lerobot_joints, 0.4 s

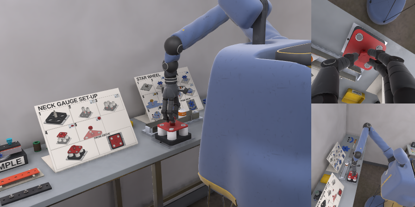R joints 124 27 -118 128 -63 17 73, 579 -72 118, 0 0 -100, -42 91 0, 22, tips 0 -23 175, 15 22 177, -15 22 178. Torso joints 617. Base. Camera -525 840 629, 77 -57 -29, -61 -79 -6
{"j1.pos": 124.2, "j2.pos": 27.1, "j3.pos": -117.6, "j4.pos": 128.2, "j5.pos": -63.2, "j6.pos": 17.0, "j7.pos": 73.3, "grip.pos": 14, "thumb_x.pos": 0.0, "thumb_y.pos": -22.9, "thumb_z.pos": 175.3, "index_x.pos": 15.2, "index_y.pos": 21.7, "index_z.pos": 177.5, "middle_x.pos": -15.2, "middle_y.pos": 21.7, "middle_z.pos": 177.6, "t1.pos": 616.8, "forward.pos": 0.0, "left.pos": 0.0, "turn_left.pos": 0.0}

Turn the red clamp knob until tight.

{"j1.pos": 122.7, "j2.pos": 27.6, "j3.pos": -115.2, "j4.pos": 128.3, "j5.pos": -65.7, "j6.pos": 16.9, "j7.pos": 117.5, "grip.pos": 5, "thumb_x.pos": 0.0, "thumb_y.pos": 0.0, "thumb_z.pos": 165.4, "index_x.pos": 15.2, "index_y.pos": 3.0, "index_z.pos": 170.4, "middle_x.pos": -15.2, "middle_y.pos": 3.0, "middle_z.pos": 170.5, "t1.pos": 616.2, "forward.pos": 0.1, "left.pos": 0.2, "turn_left.pos": 0.0}
